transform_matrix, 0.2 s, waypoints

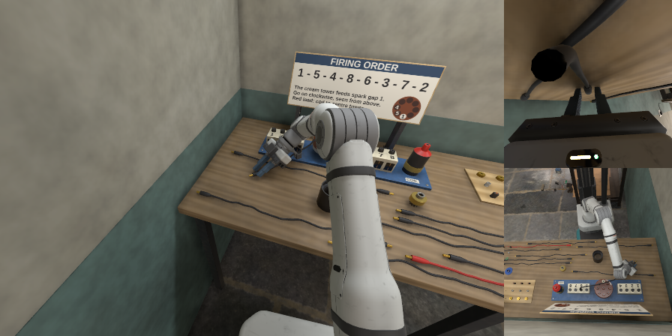R 601 269 20, -44 62 -65, -82 -58 0, 25. Base. Camera 5 167 599, 72 15 -68, 21 -98 0
matrix: 0.376 -0.815 -0.441 0.601 -0.530 -0.579 0.619 0.269 -0.760 0.001 -0.650 0.020; gripper: 0.025
base: 0.000 0.000 0.000

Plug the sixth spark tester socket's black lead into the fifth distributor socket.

matrix: 0.375 -0.816 -0.440 0.599 -0.531 -0.578 0.620 0.271 -0.760 0.001 -0.650 0.014
